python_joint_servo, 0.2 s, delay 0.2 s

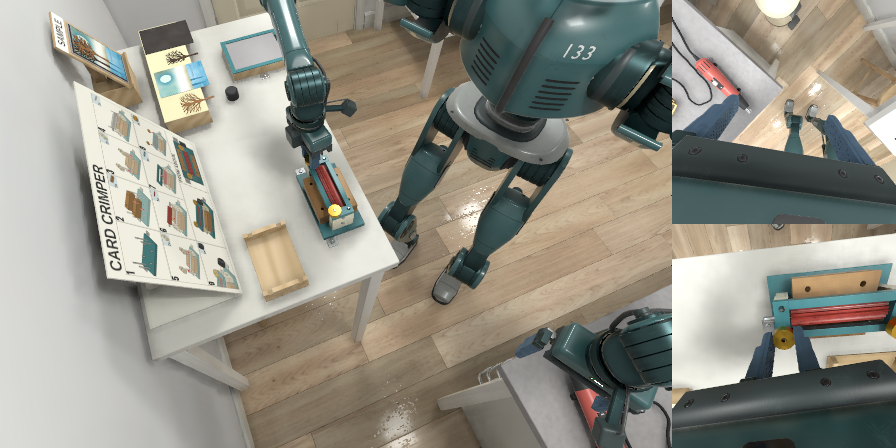R joints 97 71 -108 125 -96 79 -104, 358 -291 90, 0 0 -100, 38 93 0, 25. L joints 98 53 -90 91 -85 96 -142, 498 299 202, 0 0 -100, 0 -100 0, 110. Torso joints 426. Base. Camera 761 78 832, -37 -27 -89, -61 79 1
right.servo_j([1.684, 1.239, -1.892, 2.177, -1.667, 1.377, -1.813])
right.gripper.move(0.025)
left.servo_j([1.707, 0.930, -1.578, 1.584, -1.489, 1.669, -2.484])
left.gripper.move(0.110)
torso.move(0.426)
base.move(0.000, 0.000, 0.000)

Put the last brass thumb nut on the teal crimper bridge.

right.servo_j([1.678, 1.237, -1.888, 2.176, -1.669, 1.374, -0.853])
right.gripper.move(0.000)
left.servo_j([1.709, 0.929, -1.577, 1.581, -1.487, 1.672, -2.485])
torso.move(0.425)
